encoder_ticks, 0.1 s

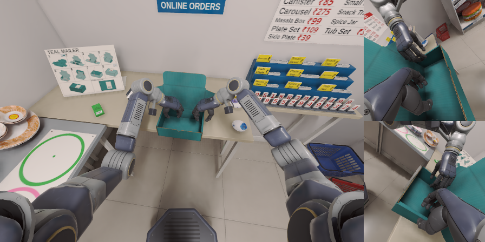R joints 31 60 -58 69 79 -81 -53, 557 -109 949, 0 -1 -100, 20 98 -1, 32, tips 15 26 124, 21 72 125, 4 73 125, -12 71 121, -27 73 109. L joints 1 48 -13 66 42 -90 -64, 586 45 943, 13 1 -99, -17 99 -1, 38, tips 15 -21 124, 21 -73 125, 4 -73 125, -13 -74 122, -27 -78 109. Torso joints 613. Base. Head 0 50. Camera 111 0 1470, 64 0 -77, 0 -100 0
2397,2728,1382,2830,2942,1123,1445,32,15,26,124,21,72,125,4,73,125,-12,71,121,-27,73,109,2059,2590,1896,2798,2531,1026,1321,38,15,-21,124,21,-73,125,4,-73,125,-13,-74,122,-27,-78,109,613,0,0,2048,2047,2618

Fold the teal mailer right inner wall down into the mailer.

2404,2723,1381,2885,2900,1147,1562,28,15,28,123,21,69,125,4,70,125,-12,70,121,-27,73,109,2074,2605,1912,2817,2513,988,1411,35,15,-21,124,21,-71,125,4,-72,125,-13,-71,122,-27,-74,109,614,0,0,2048,2047,2617
